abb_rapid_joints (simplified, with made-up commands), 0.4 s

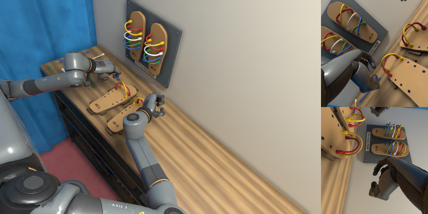R joints 60 64 -84 119 -21 -50 50, 615 -70 137, 84 -23 -50, 42 85 31, 8, tips 17 29 108, 25 64 109, 6 44 75, -13 40 67. L joints 4 40 -19 134 5 -75 26, 538 234 104, 33 19 -93, -94 20 -29, 8, tips 17 -29 108, 25 -64 109, 6 -44 75, -13 -40 67. Torso joints 617. Base. Camera 166 -424 779, 51 42 -75, 75 -64 15
T_ROB_R: MoveAbsJ [60.4,64.0,-84.0,119.2,-20.9,-49.7,50.4], v10, fine, tool0;
T_ROB_R: g_MoveTo 8.4;
T_ROB_R: Set_thumb [17.2,28.8,107.8];
T_ROB_R: Set_index [25.5,63.6,108.8];
T_ROB_R: Set_middle [5.6,43.7,75.0];
T_ROB_R: Set_ring [-13.1,40.2,66.8];
T_ROB_L: MoveAbsJ [4.2,39.5,-19.1,134.3,4.8,-75.2,26.2], v10, fine, tool0;
T_ROB_L: g_MoveTo 8.1;
T_ROB_L: Set_thumb [17.1,-29.4,107.8];
T_ROB_L: Set_index [25.5,-63.9,108.9];
T_ROB_L: Set_middle [5.6,-44.1,75.2];
T_ROB_L: Set_ring [-13.1,-40.1,66.6];
Set_torso [617.0];
Set_base [0.0,0.0,0.0];

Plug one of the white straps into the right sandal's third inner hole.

T_ROB_R: g_MoveTo 8.8;
T_ROB_R: Set_thumb [17.0,28.0,108.1];
T_ROB_R: Set_index [25.6,63.6,108.8];
T_ROB_R: Set_middle [5.6,43.7,74.9];
T_ROB_R: Set_ring [-13.1,40.2,66.9];
T_ROB_L: MoveAbsJ [-10.7,32.9,5.6,136.7,28.6,-83.3,32.1], v400, fine, tool0;
T_ROB_L: g_MoveTo 8.3;
T_ROB_L: Set_thumb [17.0,-29.5,107.7];
T_ROB_L: Set_index [25.6,-63.8,108.9];
T_ROB_L: Set_middle [5.6,-44.1,75.3];
T_ROB_L: Set_ring [-13.4,-39.8,67.0];
Set_base [-0.1,0.0,0.0];
